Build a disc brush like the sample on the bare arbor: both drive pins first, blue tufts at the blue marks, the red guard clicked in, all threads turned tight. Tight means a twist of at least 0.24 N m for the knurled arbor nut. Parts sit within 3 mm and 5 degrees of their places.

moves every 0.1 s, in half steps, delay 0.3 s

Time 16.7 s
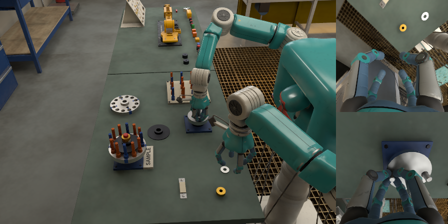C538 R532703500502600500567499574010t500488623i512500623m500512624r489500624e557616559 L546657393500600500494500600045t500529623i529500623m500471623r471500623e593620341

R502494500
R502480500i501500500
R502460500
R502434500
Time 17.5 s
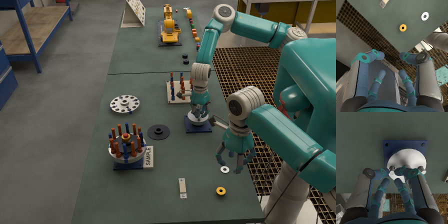C538 R532692500502600499567499574019t500484623i516500623m500516623r484500623e560608561 L546657393500600500494500600045t500529623i529500623m500471623r471500623e593619341

R500490500
hold
hold
hold
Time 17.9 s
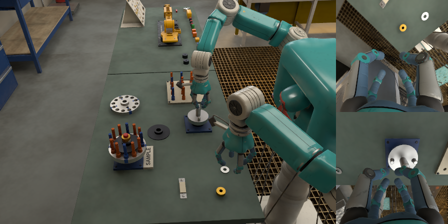C538 R532684500502600499567499574019t500484623i516500623m500516623r484500623e561605562 L546657393500600500494500600045t500529623i529500623m500471623r471500623e593620341

hold
hold
R504498500
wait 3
B502500504
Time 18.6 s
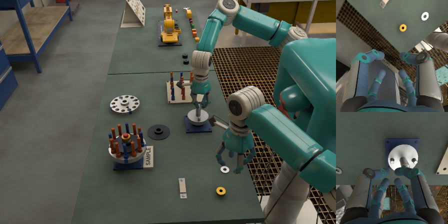C538 R532684500502600500567499574019t500484623i516500623m500516623r484500623e561605562 L546657393500600500494500600045t500529623i529500623m500471623r471500623e593619341

B506500514
B512500530
R500498498 L502498498 B518502545
B523503556
R498498496 B527505560
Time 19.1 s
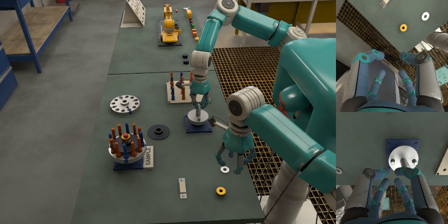C538 R529684498502600499565499576019t500484623i516500623m500516623r484500623e554605558 L547657391500600500492500600045t500529623i529500623m500471623r471500623e596620339

R500498498 L500498498 B529507559
B530509551
B528511542
B525513535
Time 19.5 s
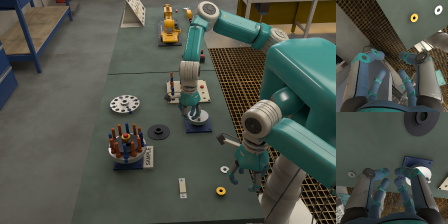C538 R516684473502600500548499588019t500484623i516500623m500516623r484500623e526605536 L555657372500600500471500596045t500529623i529500623m500471623r471500623e616619331

B522515525
L502498502 B516517511
R502496504 L500498504 B511518497
hold
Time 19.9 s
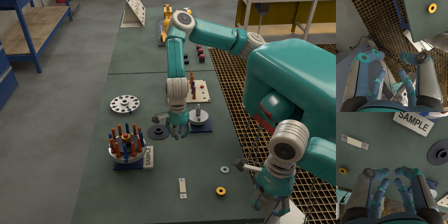C538 R506684448502600501531499595019t500484623i516500623m500516623r484500623e505605514 L564657356500600500453500588045t500529623i529500623m500471623r471500623e629619328

hold
hold
hold
hold
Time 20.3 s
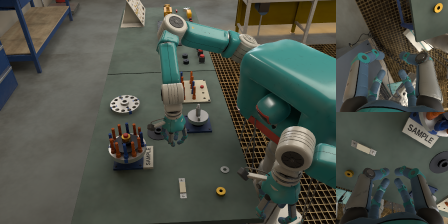C538 R503684445502600501529499596019t500484623i516500623m500516623r484500623e503605513 L562657354500600500452499588045t500529623i529500623m500471623r471500623e627620327

hold
R491500518t500497500i503500501m500504500r497500500 B500500500
R481504537t500489500i511500501m500512500r489500500
R470506561t500482500i518500500m500518500r482500500
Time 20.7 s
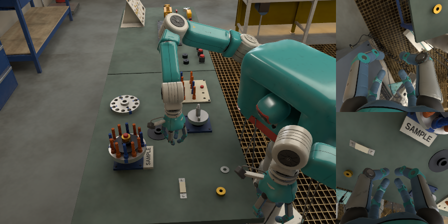C538 R503684446502600500530499595019t500484623i516500623m500516623r484500623e504605514 L562657355500600500453500588045t500529623i529500623m500471623r471500623e626620327

R455512574
R449518580500500500500
R449516584
R453514586e505508568 L506496502
